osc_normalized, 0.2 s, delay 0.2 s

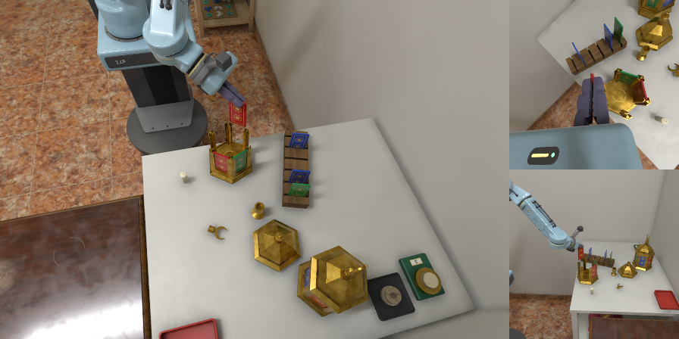R 591 272 213, 50 66 -55, 80 -61 0, 2. Camera 1030 180 707, -45 15 -88, 24 97 5

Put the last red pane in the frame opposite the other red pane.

[0.008, -0.001, -0.025, -0.007, 0.000, -0.004, 1.00]
